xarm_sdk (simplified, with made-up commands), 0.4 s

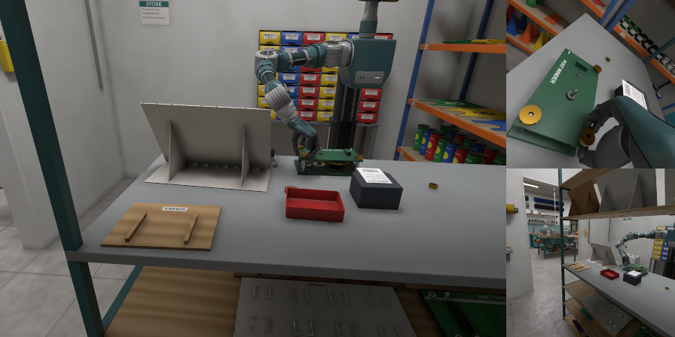R 516 -360 83, 1 -1 -100, 26 97 0, 28, tips 16 26 124, 24 69 126, 6 69 125, -10 43 56, -22 42 51. Base. Camera 1534 -607 455, -92 6 -39, 5 100 2
arm.set_servo_cartesian([516.0, -359.9, 83.0, -179.7, 0.4, 165.0])
arm.set_gripper_position(251)
arm.move_thumb(15.9, 25.6, 124.2)
arm.move_index(24.1, 68.6, 126.0)
arm.move_middle(6.1, 69.3, 125.0)
arm.move_ring(-10.0, 42.6, 56.4)
arm.move_little(-22.1, 42.0, 51.3)
base.move(0.0, 0.0, 0.0)

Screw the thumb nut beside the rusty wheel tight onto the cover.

arm.set_servo_cartesian([516.5, -358.8, 82.8, -179.6, 0.4, 216.6])
arm.set_gripper_position(306)
arm.move_thumb(15.4, 22.0, 124.2)
arm.move_index(23.7, 71.9, 125.3)
arm.move_middle(6.1, 70.7, 125.0)
arm.move_ring(-10.0, 40.6, 62.4)
arm.move_little(-21.0, 38.8, 58.0)
base.move(0.0, 0.1, 0.0)
